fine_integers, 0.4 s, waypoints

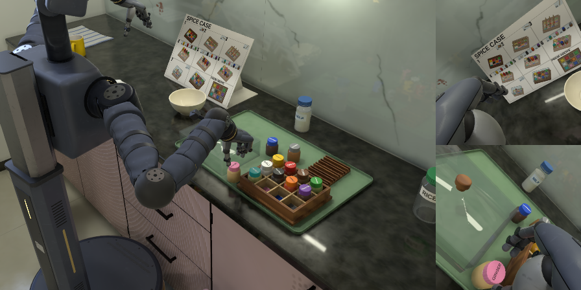R 327 -436 92, 0 -1 -100, 100 2 0, 49, tips 15 15 125, 24 79 126, 6 78 126, -10 40 66, -21 39 59. L 479 149 334, 0 0 -100, -100 0 0, 96, tips 15 12 123, 21 -106 124, 4 -106 125, -13 -107 122, -28 -104 102. Base. Camera -621 -1148 960, 63 52 -57, 64 -77 0
32652,-43648,9189,21953,22343,-60,4901,1486,1478,12459,2427,7912,12561,625,7846,12583,-968,4014,6603,-2150,3913,5916,47939,14885,33353,22215,-22210,-3,9600,1511,1200,12309,2105,-10567,12423,400,-10622,12529,-1252,-10688,12155,-2813,-10440,10220,0,0,0

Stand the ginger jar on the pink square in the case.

32569,-43538,9169,21965,22331,-45,4889,1503,1477,12458,2424,7920,12559,627,7833,12583,-972,4009,6610,-2103,3933,5886,47928,14889,33352,22218,-22211,6,9600,1511,1200,12309,2105,-10567,12423,400,-10622,12529,-1252,-10688,12155,-2813,-10440,10220,3,-2,5
